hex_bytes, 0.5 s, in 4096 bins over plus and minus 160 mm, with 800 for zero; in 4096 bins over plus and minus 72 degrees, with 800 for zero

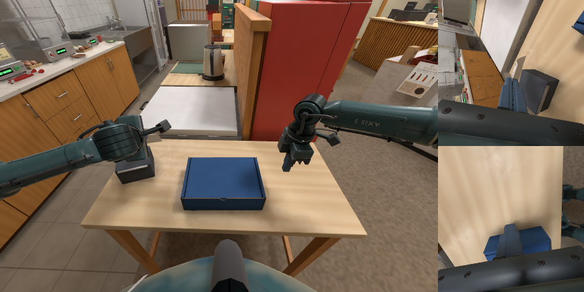R 216 412 363, -1 100 0, -1 0 -100, 0. L -235 324 414, -20 55 81, 13 83 -54, 0. Base. Camera 534, 0 66 75, 100 0 0

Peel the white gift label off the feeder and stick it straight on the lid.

800800800800800800FFFE299876238028B1877FFF800800800
